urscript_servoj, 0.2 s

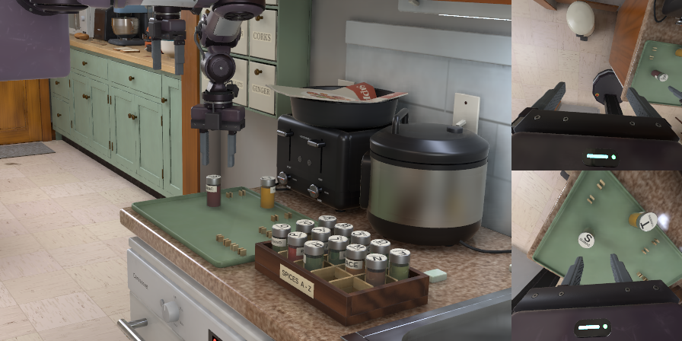R joints 88 22 -108 91 -72 -2 117, 471 -68 122, 0 0 -100, 67 -74 0, 47. L joints 124 41 -126 98 -74 23 142, 510 243 291, 0 0 -100, 0 -100 0, 110. Torso joints 931. Base. Camera -370 -1468 527, 54 80 -25, 83 -55 1
servoj([1.5415, 0.3778, -1.8786, 1.5907, -1.2503, -0.0414, 2.0455]) # right
rq_move(145) # right
servoj([2.1674, 0.7140, -2.2077, 1.7081, -1.2915, 0.4012, 2.4791]) # left
rq_move(0) # left
set_torso([0.931])
set_base([0.000, 0.000, 0.0000])

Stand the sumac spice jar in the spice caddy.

servoj([1.5097, 0.2895, -1.8767, 1.5036, -1.2375, -0.0449, 2.0495]) # right
servoj([2.1673, 0.7133, -2.2071, 1.7077, -1.2919, 0.4022, 2.4794]) # left
set_base([0.000, 0.000, 0.0003])
